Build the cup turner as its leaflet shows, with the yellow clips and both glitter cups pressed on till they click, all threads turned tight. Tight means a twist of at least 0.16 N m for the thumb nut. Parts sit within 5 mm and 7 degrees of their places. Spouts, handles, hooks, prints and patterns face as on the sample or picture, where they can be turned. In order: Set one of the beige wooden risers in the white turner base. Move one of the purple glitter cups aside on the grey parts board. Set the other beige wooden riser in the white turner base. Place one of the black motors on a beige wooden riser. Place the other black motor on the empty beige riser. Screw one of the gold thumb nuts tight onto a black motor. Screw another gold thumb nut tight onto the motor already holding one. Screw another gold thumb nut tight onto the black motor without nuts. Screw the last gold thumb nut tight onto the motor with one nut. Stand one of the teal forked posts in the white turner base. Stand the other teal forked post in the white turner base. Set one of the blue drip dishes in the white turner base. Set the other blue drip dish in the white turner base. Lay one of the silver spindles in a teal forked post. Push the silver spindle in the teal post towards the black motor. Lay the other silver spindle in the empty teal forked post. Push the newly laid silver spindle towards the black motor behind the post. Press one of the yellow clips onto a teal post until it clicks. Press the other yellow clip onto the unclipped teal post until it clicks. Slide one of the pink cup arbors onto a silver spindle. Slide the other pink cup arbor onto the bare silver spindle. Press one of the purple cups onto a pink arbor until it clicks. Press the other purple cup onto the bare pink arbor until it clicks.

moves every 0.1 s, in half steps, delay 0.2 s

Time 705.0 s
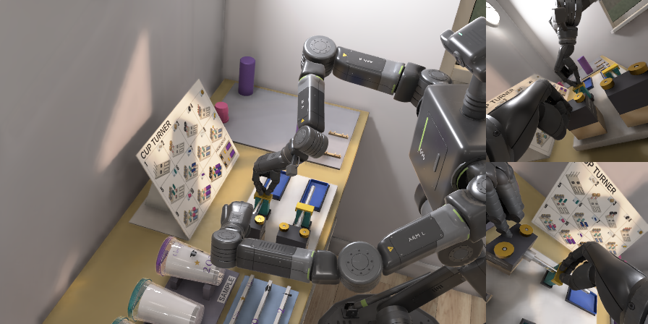C540 R528781559500600500406500534000t515538625i524553626m506551626r490540566l479539559e563710625 L514781525513584553487555417000t521456580i517450625m506457575r490460567l478461560e574746460

R500514500t503528486i496485493m498487492r500500497l501501498 Li500501499
R500518502t506539477i494480490m498482488l501500497 Li500501499
R502522500t505536478r500500497l501501497 Li500501499
R502526500i493486492r500500497 Li500501499
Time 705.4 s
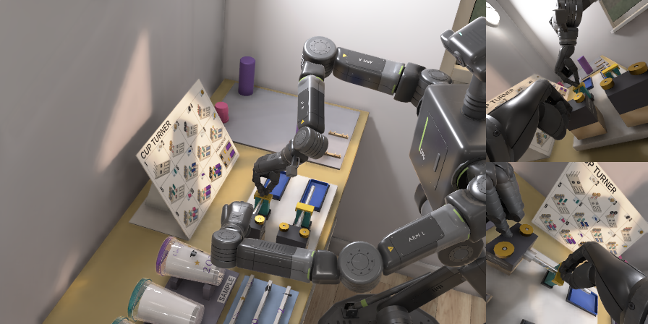C540 R528782559499600500406499534000t516543623i524549625m506549624r490540564l479539558e563710625 L514781525513584553487555417000t521456580i517449625m506457575r490460567l478461560e574746460

R504530501i494485492l500500498 Li500501499
R503534503t506532480r500500497l500500498 Li500501499
R505538505t506532480i495484491l500500498
R505542505r500501497l500501498
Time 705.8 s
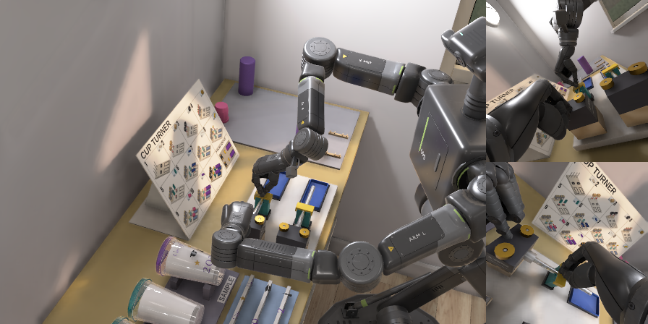C540 R527782558498600500406498534000t515547622i523547624m506547623r490540561l479540555e563711625 L515781524512584553487555417000t521456580i517449625m506457575r490460567l478461560e574746460

R507546504l500501498
R507550504r500501498
R496502501500500498500r500501498
Rl500501499
